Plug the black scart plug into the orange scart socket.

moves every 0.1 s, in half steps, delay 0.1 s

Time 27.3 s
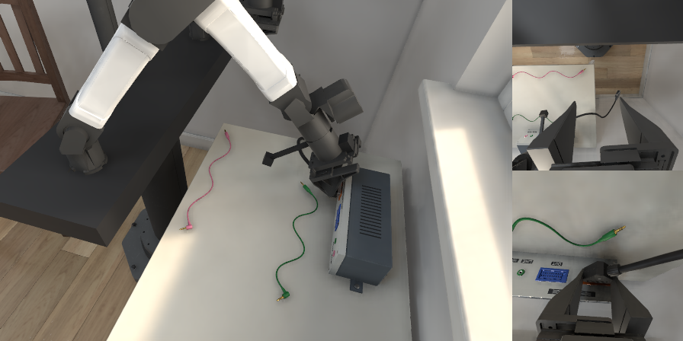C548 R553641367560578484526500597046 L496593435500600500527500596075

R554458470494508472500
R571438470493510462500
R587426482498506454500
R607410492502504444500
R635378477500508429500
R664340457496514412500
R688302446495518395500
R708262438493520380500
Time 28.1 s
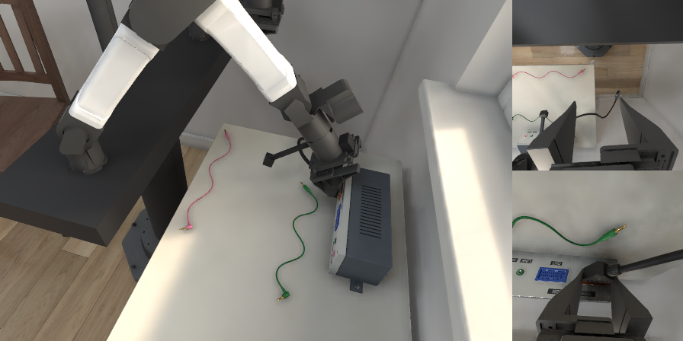C548 R554640366562577484526500597046 L496593435500600500527500596075

R721234432491518369500
R730212425489514360500
R731208424488516358500
R729208427490522359500
R732206434497532359500
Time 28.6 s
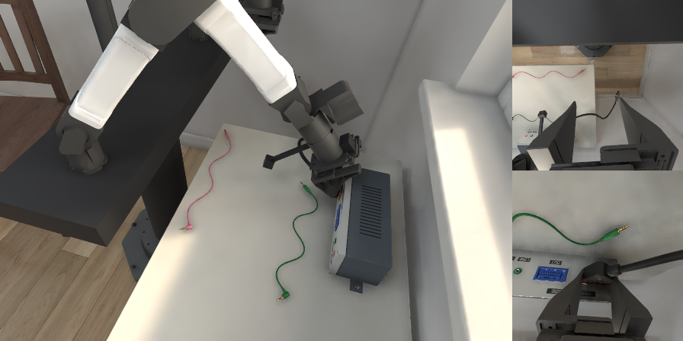C548 R555640366563576486523500597046 L496593435500600500527500596075

R734210440503540357500
R734208440503540357500
hold
R728206436495522359500
R722216437493516365500
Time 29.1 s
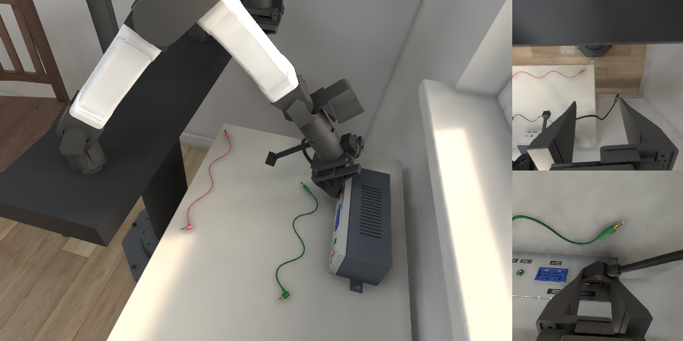C548 R556640366563576481530499595046 L496593435500600500527500596075

R690274450492510389500
R652340466496508417500
R604398478498504444500
R554452489498500473500
R500494500500496500500
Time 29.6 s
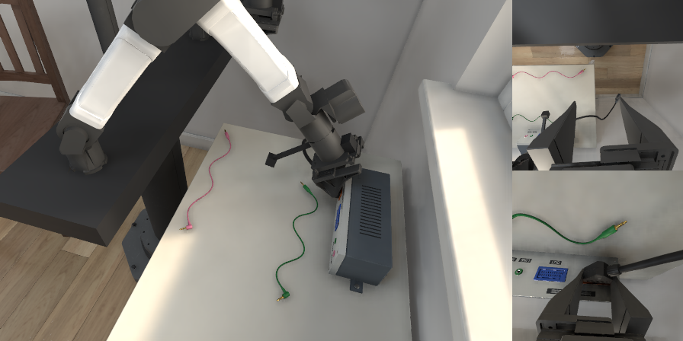C548 R555641366562577483528500596046 L496593435500600500527500596075

R454528506502492520500
R444534507501492524500
R448530503
R470516495500496512500
R490502494499496502500
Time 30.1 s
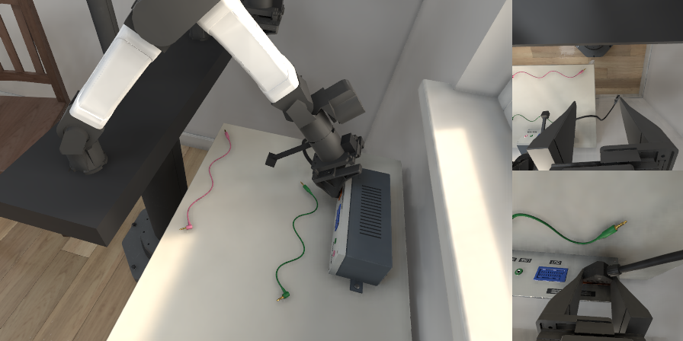C548 R554641367561577483527499596046 L496593435500600500527500596075

R494500494499496502500
hold
hold
hold
hold
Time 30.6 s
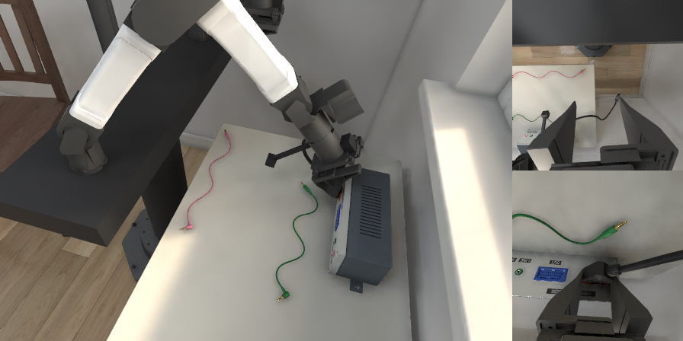C548 R554641367562577483527499596046 L496593435500600500527500596075

hold
hold
hold
R494500494501496503522
hold
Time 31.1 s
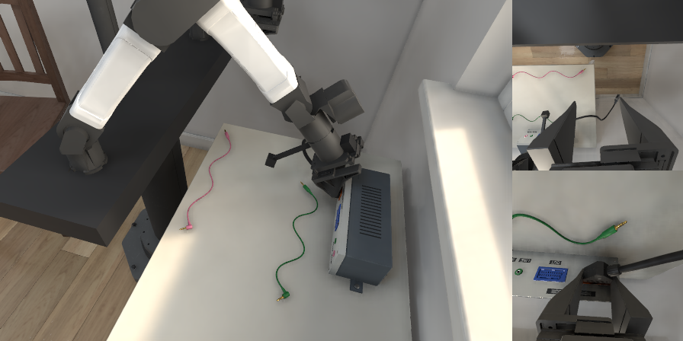C548 R554641367562577483527499596046 L496593435500600500527500596075

hold
hold
R494498498
R486486500499498502500
R475468503
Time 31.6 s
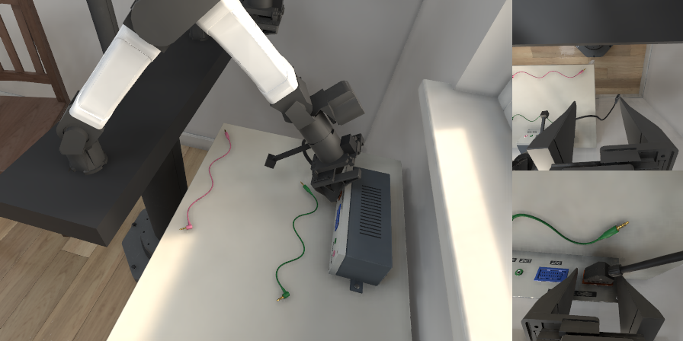C548 R554641367562577484526499596068 L496593435500600500527500596075

R456448505
R440432512
R427428518
R422430519
R431446515
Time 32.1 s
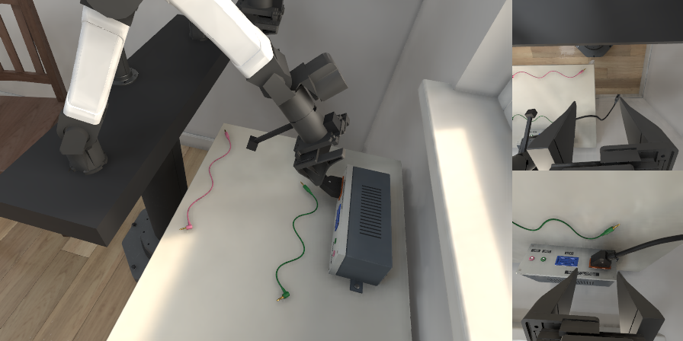C548 R542628369562577484525499597068 L496593435500600500527500596075

R446462511
R468480506
R482490503
hold
hold
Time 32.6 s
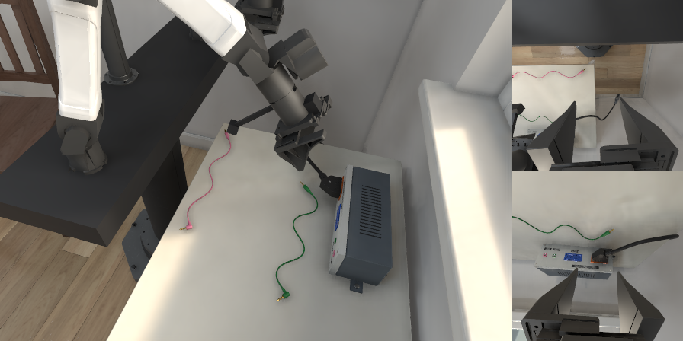C548 R533621371561577484525500597068 L496593435500600500527500596075

hold
hold
hold
hold
hold
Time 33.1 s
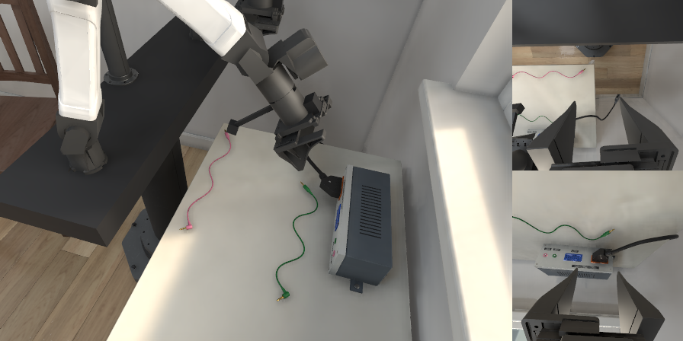C548 R533621371561577484525500597068 L496593435500600500527500596075

hold
hold
hold
hold
hold
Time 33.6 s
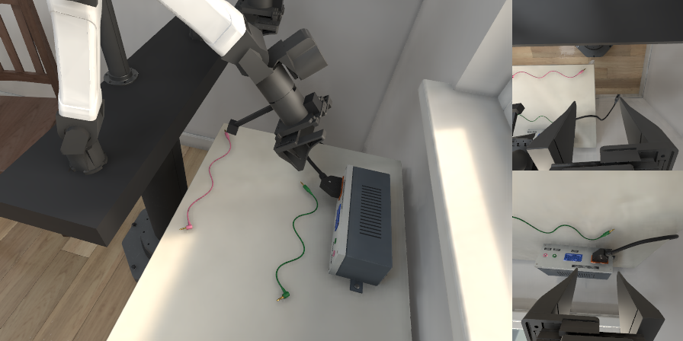C548 R533621371561577484525500597068 L496593435500600500527500596075

done
